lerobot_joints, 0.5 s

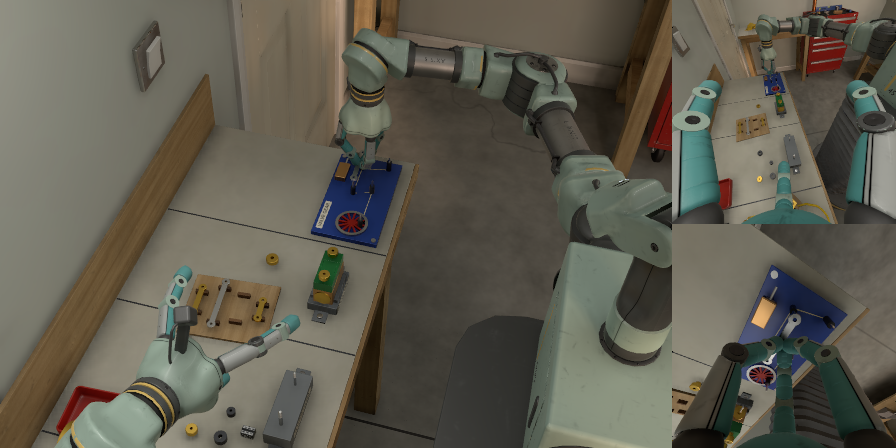R joints 81 72 -75 87 -131 117 -25, 464 -513 65, 2 2 -100, -100 0 -2, 0, tips 0 -9 146, 5 4 145, -5 4 145. L joints 70 30 -22 92 -97 112 -131, 474 92 340, -16 -93 -34, -91 0 42, 142, tips 0 82 147, 71 -41 147, -71 -41 147. Torso joints 342. Camera 202 615 1158, 18 -65 -74, -96 -27 1
{"right_j1.pos": 81.3, "right_j2.pos": 72.2, "right_j3.pos": -74.8, "right_j4.pos": 87.1, "right_j5.pos": -131.4, "right_j6.pos": 116.8, "right_j7.pos": -24.9, "right_grip.pos": 0, "right_thumb_x.pos": 0.0, "right_thumb_y.pos": -9.4, "right_thumb_z.pos": 145.8, "right_index_x.pos": 4.6, "right_index_y.pos": 3.6, "right_index_z.pos": 145.3, "right_middle_x.pos": -5.4, "right_middle_y.pos": 3.7, "right_middle_z.pos": 144.7, "left_j1.pos": 70.2, "left_j2.pos": 30.4, "left_j3.pos": -22.0, "left_j4.pos": 91.9, "left_j5.pos": -96.8, "left_j6.pos": 112.2, "left_j7.pos": -131.2, "left_grip.pos": 100, "left_thumb_x.pos": 0.0, "left_thumb_y.pos": 82.0, "left_thumb_z.pos": 146.6, "left_index_x.pos": 71.1, "left_index_y.pos": -41.0, "left_index_z.pos": 146.5, "left_middle_x.pos": -71.1, "left_middle_y.pos": -41.0, "left_middle_z.pos": 146.5, "t1.pos": 342.1}

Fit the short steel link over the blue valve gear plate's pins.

{"right_j1.pos": 78.6, "right_j2.pos": 72.5, "right_j3.pos": -73.9, "right_j4.pos": 87.1, "right_j5.pos": -129.8, "right_j6.pos": 113.2, "right_j7.pos": -23.4, "right_grip.pos": 17, "right_thumb_x.pos": 0.0, "right_thumb_y.pos": 12.5, "right_thumb_z.pos": 131.8, "right_index_x.pos": -21.2, "right_index_y.pos": -12.5, "right_index_z.pos": 122.3, "right_middle_x.pos": 19.6, "right_middle_y.pos": -11.4, "right_middle_z.pos": 122.7, "left_j1.pos": 70.2, "left_j2.pos": 30.4, "left_j3.pos": -22.0, "left_j4.pos": 91.9, "left_j5.pos": -96.8, "left_j6.pos": 112.2, "left_j7.pos": -131.2, "left_grip.pos": 100, "left_thumb_x.pos": 0.0, "left_thumb_y.pos": 82.0, "left_thumb_z.pos": 146.6, "left_index_x.pos": 71.1, "left_index_y.pos": -41.0, "left_index_z.pos": 146.5, "left_middle_x.pos": -71.1, "left_middle_y.pos": -41.0, "left_middle_z.pos": 146.5, "t1.pos": 342.2}
